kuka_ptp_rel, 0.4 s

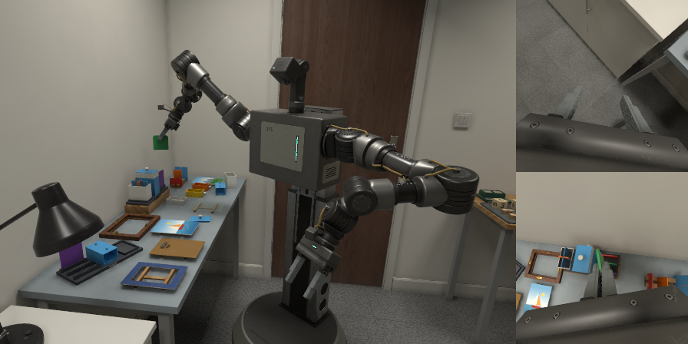R joints 148 33 79 115 68 2 -36, 232 -729 1084, 48 -32 -82, -54 -84 0, 3. L joints 70 74 -80 128 -54 -29 -63, 490 376 885, 55 -15 -82, -26 -96 0, 67. Torso joints 699. Base. Camera 1102 795 1397, -70 -66 -28, -69 72 3

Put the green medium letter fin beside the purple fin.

R: PTP_REL {A1 -6.58, A2 -9.65, A3 8.73, A4 6.53, A5 0.16, A6 -2.98, A7 1.34}
R: GRIP(0.0)
L: PTP_REL {A1 -0.05, A2 0.08, A3 0.00, A4 0.04, A5 0.09, A6 0.00, A7 -0.06}
